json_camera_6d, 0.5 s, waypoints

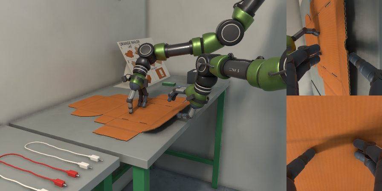R -29 51 1153, -6 95 32, 49 -25 84, 72, tips 0 -45 145, 12 43 147, -12 45 145. L 129 44 1038, -55 37 75, 38 91 -17, 52, tips 0 36 145, 12 -34 146, -12 -34 146. Base. Camera 387, -1 -96 -28
{"right": {"position": [-0.029, 0.051, 1.153], "rotation": [-0.871, -0.207, 0.445, 0.487, -0.252, 0.836], "gripper": 0.072, "thumb": [0.000, -0.045, 0.145], "index": [0.012, 0.043, 0.147], "middle": [-0.012, 0.045, 0.145]}, "left": {"position": [0.129, 0.044, 1.038], "rotation": [0.749, -0.188, 0.636, 0.375, 0.911, -0.173], "gripper": 0.052, "thumb": [0.000, 0.036, 0.145], "index": [0.012, -0.034, 0.146], "middle": [-0.012, -0.034, 0.146]}, "base": [0.000, 0.000, 0.000]}

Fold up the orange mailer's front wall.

{"right": {"position": [-0.020, 0.071, 1.158], "rotation": [-0.870, -0.199, 0.452, 0.492, -0.267, 0.829], "gripper": 0.070, "thumb": [0.000, -0.044, 0.146], "index": [0.012, 0.044, 0.147], "middle": [-0.012, 0.043, 0.147]}, "left": {"position": [0.071, -0.001, 1.059], "rotation": [0.782, -0.174, 0.598, 0.370, 0.902, -0.222], "gripper": 0.052, "thumb": [0.000, 0.035, 0.146], "index": [0.012, -0.034, 0.146], "middle": [-0.012, -0.034, 0.146]}, "base": [0.000, 0.000, 0.000]}
